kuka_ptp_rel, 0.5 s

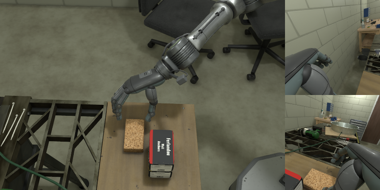R joints -14 51 104 19 -39 72, 514 -602 83, 41 22 -88, 72 -67 16, 75, tips 18 11 148, 25 103 149, 5 104 149, -15 106 145, -33 108 129. L joints 49 -11 114 -5 -108 27, 686 13 421, 20 -35 -91, -98 -10 -17, 114, tips 18 13 147, 25 -124 148, 5 -124 149, -15 -125 145, -33 -123 122. Torso joints 918. Camera 838 -229 870, -41 -43 -81, -73 68 1

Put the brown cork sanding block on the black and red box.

R: PTP_REL {A1 2.76, A2 -6.29, A3 -5.26, A4 -2.28, A5 2.13, A6 -3.73}
R: GRIP(80.9)
R: SET_thumb({thumb_x -0.2, thumb_y -4.4, thumb_z 0.1})
R: SET_index({index_x 0.0, index_y 1.5, index_z 0.0})
R: SET_middle({middle_x 0.0, middle_y 0.6, middle_z 0.9})
L: PTP_REL {A1 0.01, A2 -0.13, A3 0.05, A4 -0.16, A5 -0.04, A6 -0.09}
